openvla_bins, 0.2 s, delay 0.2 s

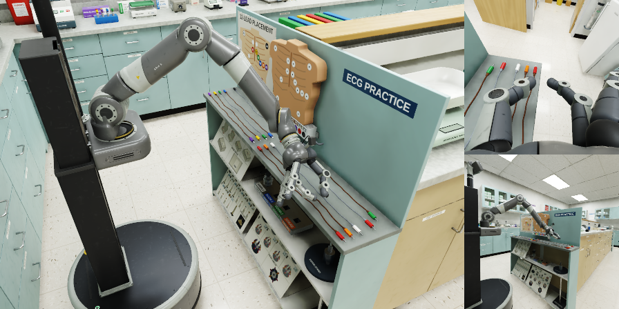R 266 119 1074, 37 85 -38, -89 20 -42, 21, tips 0 -23 176, 30 123 158, 0 21 178, -30 123 158. Base. Camera 1580, -2 -83 -56

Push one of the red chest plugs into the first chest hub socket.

132 134 131 129 132 128 35 128 128 128 128 128 128 128 128 128 128 128 128 128 128 128
